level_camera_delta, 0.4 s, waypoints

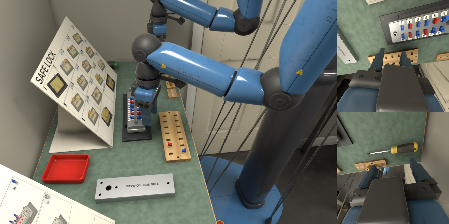R -29 461 900, 0 100 0, -13 0 99, 94. L -48 486 524, 0 100 1, 24 -1 97, 46. Base. Camera 575, 1 67 74, 100 -2 0

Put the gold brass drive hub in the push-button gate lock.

R500500500 L528501408499531500500 B500500500
